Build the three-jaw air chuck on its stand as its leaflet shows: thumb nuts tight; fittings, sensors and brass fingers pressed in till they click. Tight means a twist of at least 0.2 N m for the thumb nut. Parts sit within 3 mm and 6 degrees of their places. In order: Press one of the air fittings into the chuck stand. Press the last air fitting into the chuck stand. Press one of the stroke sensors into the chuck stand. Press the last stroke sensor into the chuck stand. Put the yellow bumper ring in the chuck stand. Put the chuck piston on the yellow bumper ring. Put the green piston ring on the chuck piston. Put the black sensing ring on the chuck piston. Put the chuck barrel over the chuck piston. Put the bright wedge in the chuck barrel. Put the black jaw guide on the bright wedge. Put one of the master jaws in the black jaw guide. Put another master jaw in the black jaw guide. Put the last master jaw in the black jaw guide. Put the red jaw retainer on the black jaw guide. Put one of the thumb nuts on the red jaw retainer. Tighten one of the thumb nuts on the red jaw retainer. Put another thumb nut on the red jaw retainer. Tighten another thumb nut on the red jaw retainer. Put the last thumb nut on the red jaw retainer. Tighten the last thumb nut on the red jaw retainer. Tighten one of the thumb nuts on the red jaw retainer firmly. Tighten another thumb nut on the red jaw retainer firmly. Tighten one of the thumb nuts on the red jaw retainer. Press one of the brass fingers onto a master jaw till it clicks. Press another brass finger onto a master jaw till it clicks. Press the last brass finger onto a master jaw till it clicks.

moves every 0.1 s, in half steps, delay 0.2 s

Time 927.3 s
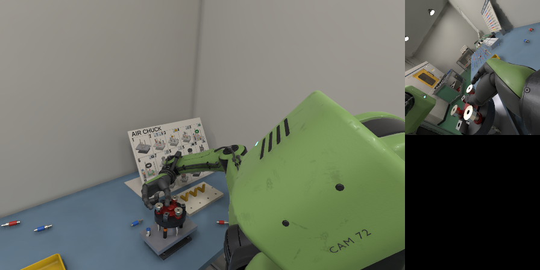C520 R477614396538516409408500461020t515522625i515571625m506543573r490540565e535581413

R501472498e500474500
R501466498e500464500
R501460498e500460500
R501454498e500458500
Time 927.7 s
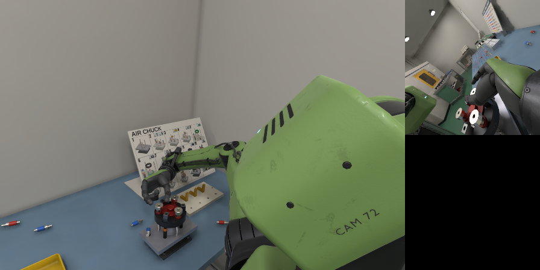C520 R477608397538516409408500461019t515523624i515571625m506543574r490540566e535575413

R501446498e500454500
R501446498e500454500
R501448498e500454500
R501450498e500456500
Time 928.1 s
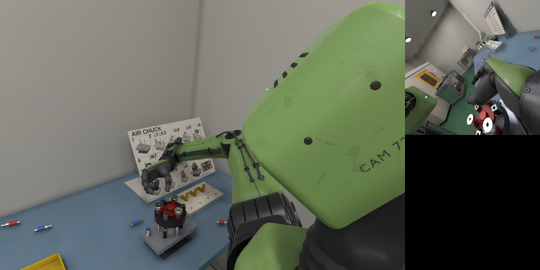C520 R477599397539516409408500461019t515523624i515571625m506543574r490540566e535568413

R501454498e500456500
R503452499e500456500
R503452499e500456500
R501452498e500456500
